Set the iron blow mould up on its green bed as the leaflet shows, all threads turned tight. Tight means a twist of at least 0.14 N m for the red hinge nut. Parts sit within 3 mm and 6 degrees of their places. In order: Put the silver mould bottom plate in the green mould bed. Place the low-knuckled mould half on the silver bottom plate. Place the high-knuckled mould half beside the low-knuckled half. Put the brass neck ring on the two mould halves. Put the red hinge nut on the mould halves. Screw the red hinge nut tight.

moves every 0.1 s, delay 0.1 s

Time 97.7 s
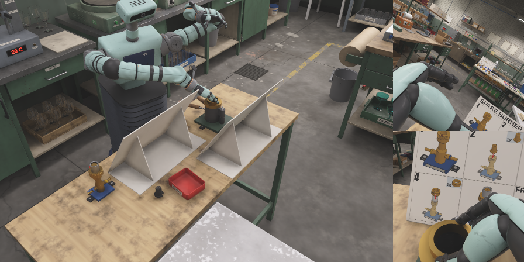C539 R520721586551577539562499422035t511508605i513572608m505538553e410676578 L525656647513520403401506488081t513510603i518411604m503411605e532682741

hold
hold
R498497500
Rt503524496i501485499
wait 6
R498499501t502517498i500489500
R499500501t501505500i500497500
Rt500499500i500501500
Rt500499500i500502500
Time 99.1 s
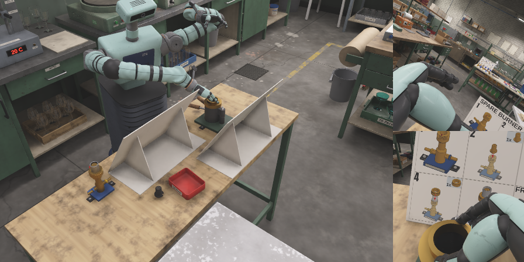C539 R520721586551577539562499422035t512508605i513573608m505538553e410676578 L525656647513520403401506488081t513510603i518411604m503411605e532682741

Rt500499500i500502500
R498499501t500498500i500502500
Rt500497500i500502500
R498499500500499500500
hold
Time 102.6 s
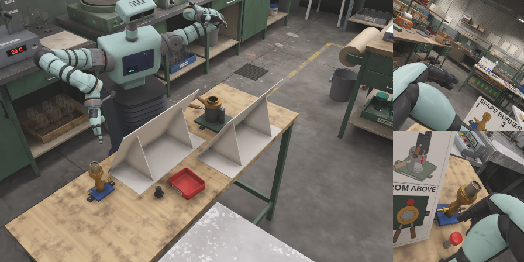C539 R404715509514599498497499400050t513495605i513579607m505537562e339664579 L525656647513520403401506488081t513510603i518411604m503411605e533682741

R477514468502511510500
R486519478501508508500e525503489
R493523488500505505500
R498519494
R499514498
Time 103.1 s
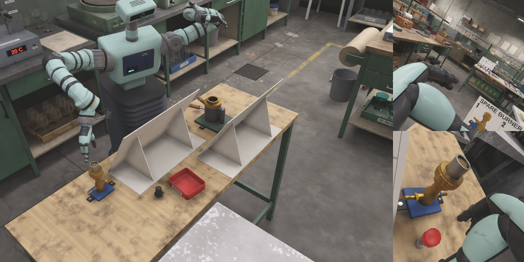C539 R395726496500600501483501402050t513495605i513579607m505537562e349666574 L525656647513520403401506488081t513510603i518411604m503411605e532682741

R499506500
hold
R500499501
hold
R500498501
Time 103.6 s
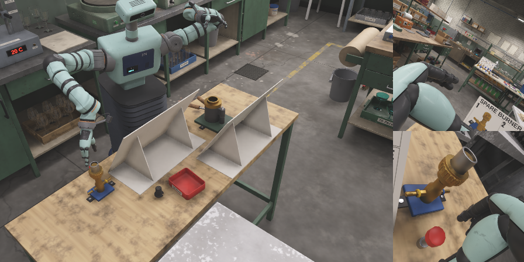C539 R395729495500600500483500402050t513495605i513579607m505537562e350668573 L525656647513520403401506488081t513510603i518411604m503411605e532682741

hold
R500498501
R501497501
hold
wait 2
R499506498t500506500i500501499
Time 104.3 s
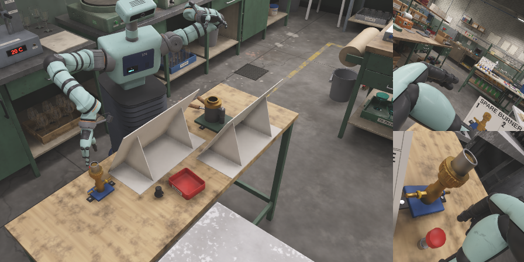C539 R395729495500600500483500401050t513495605i513579607m505537562e350667573 L525656647513520403401506488081t513510603i518411604m503411605e532682741

R500514494t500511500i500495499
R500518493t500510500
R500519496499499500500t500504500
R499515499i500502499
R499510500t500511499i500494500m500500499
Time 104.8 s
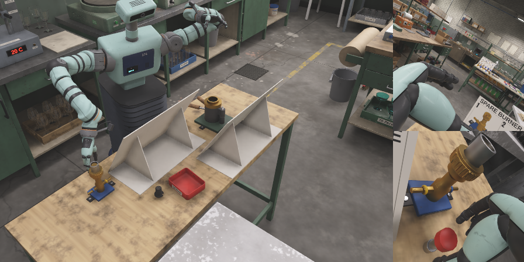C539 R395738492500600500484500401037t513505605i513574606m505537562e353671571 L525656647513520403401506488081t513510603i518411604m503411605e532682741

R499504501t500501500i500500499m501500500
Rt500504500i500496500m501500500
R500498501t500496500i500501500m500500501
hold
Rt500501500i500498500m499500500
Rt500505500i500496500
Rt500505500
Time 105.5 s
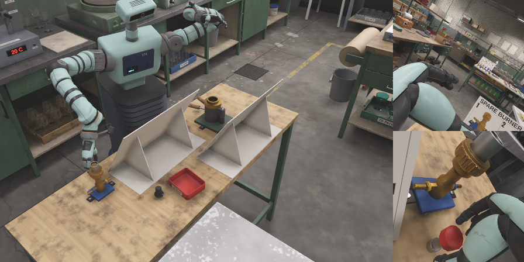C539 R395740492500600500484500401034t513508605i513571606m505537563e353673570 L525656647513520403401506488081t513510603i518411604m503411605e532682741

Rt500504500i500496500
Rt500504500i500495500
Rt500504500
Rt500504500i500494500
Rt500504500i500494500
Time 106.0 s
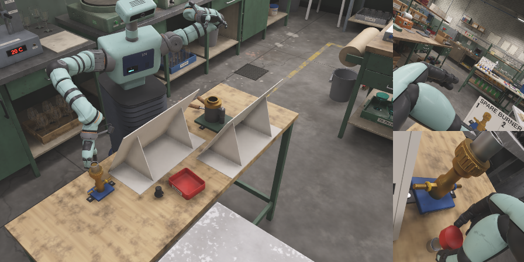C539 R395740492500600500484500401023t513515605i513564606m505537562e353673570 L525656647513520403401506488081t513510603i518411604m503411605e532682741

Rt500504500i500494500
Rt500504500i500494500
Rt500505500i500494500
Rt500503499i500496499
Rt500509498i501490497m500500498
Rt501515496i502484495m500500497
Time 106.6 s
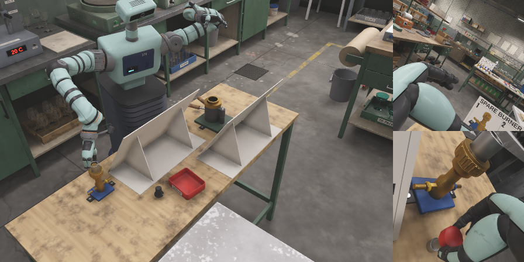C539 R395740492500600500484500401016t513519605i513558606m505537562e353673570 L525656647513520403401506488081t513510603i518411604m503411605e532682741

Rt501517496i502484495
R499494501t501517496i502483495m500500497
R499489501
R500485501m500500497
R500482501
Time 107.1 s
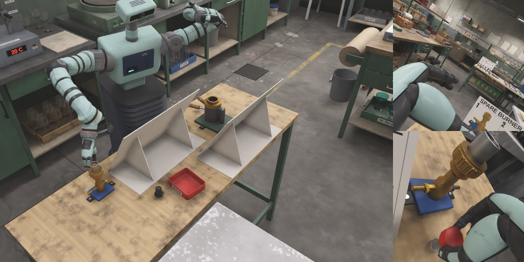C539 R395738492500600500484500401015t513519605i513556605m505537558e353672571 L525656647513520403401506488081t513510603i518411604m503411605e532682741

R499482501
R499484502m500500498
R499490502
R500495501
Rm500500498
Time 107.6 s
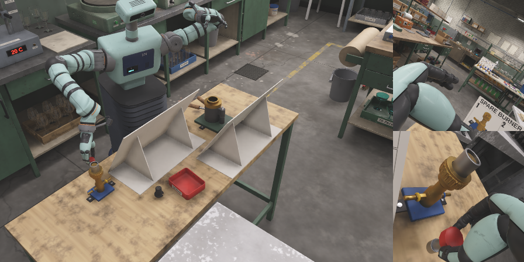C539 R395731492500600500484500401015t513519605i513556605m505537555e352669572 L525656647513520403401506488081t513510603i518411604m503411605e532682741

hold
hold
Rm500501499
R499499502
hold
hold
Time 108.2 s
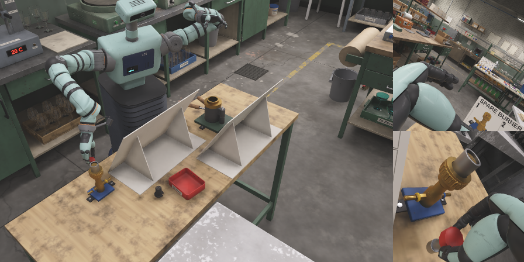C539 R395731492500600500484500401015t513519605i513556605m505538553e352669572 L525656647513520403401506488081t513510603i518411604m503411605e532682741

hold
R501491503500504500500
R502483505500508500500
R505477510500510500500
R508473516500511500500
R510470523500512500500
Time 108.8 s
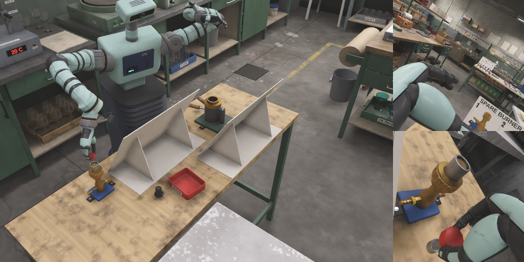C539 R397725494501600500474500404015t513519605i513556605m505538553e353666573 L525656647513520403401506488081t513510603i518411604m503411605e532682741

R511467529501512501500e504484508
R511465535501511501500
R512465539500510500500
R511466543500509500500
R509468546501508501500
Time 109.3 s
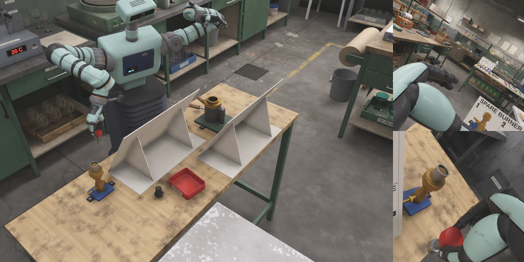C539 R403708510501600499454500411015t513519605i513556605m505538553e354656578 L525656647513520403401506488081t513510603i518411604m503411605e532682741

R508471547502507501500e500485511
R507474547501506500500e498490508
R506480545501505500500e498492507
R504486542501504501500e500491507
R503495537501503501500
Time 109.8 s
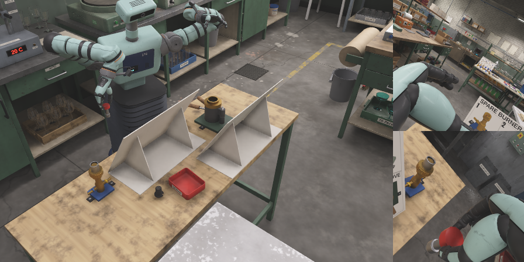C539 R408693535501600499443500418015t513519605i513556605m505538553e352648584 L525656647513520403401506488081t513510603i518411604m503411605e532682741

R502502530502502500500
R500509519
R499512509501501500500
R499507504
hold
